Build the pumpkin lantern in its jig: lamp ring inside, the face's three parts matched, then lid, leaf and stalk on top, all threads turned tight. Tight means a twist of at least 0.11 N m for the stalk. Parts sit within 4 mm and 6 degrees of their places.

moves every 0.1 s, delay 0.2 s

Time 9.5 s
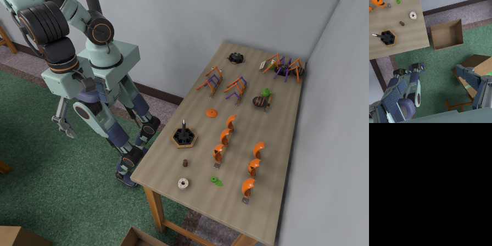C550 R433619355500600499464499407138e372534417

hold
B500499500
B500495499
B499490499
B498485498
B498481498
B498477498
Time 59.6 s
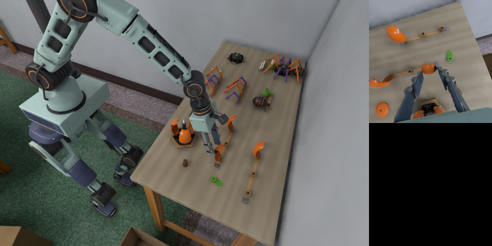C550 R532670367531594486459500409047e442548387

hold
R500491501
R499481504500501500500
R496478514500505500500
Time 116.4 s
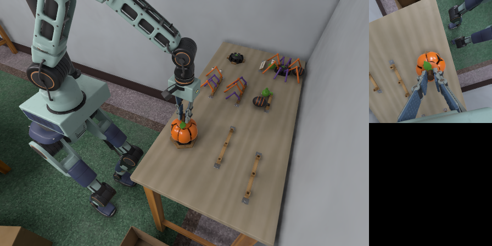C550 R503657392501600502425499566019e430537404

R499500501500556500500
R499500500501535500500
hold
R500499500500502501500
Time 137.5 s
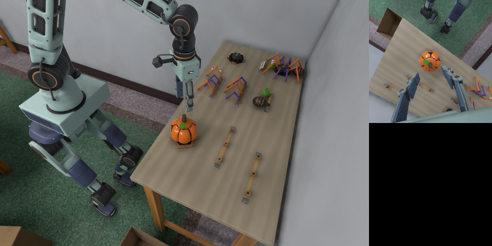C550 R502634393501600501456499590070e421532407

hold
hold
hold
hold
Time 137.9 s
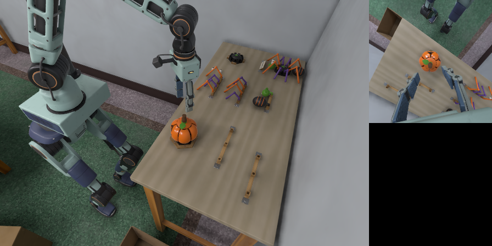C550 R502634393501600501456499590070e421532407

hold
hold
hold
hold
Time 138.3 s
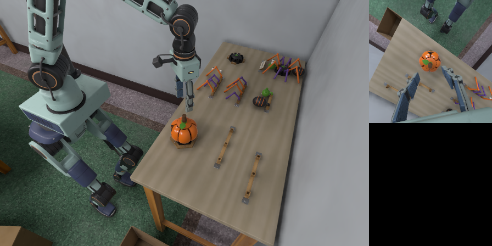C550 R502634393501600501456499590070e421532407

done
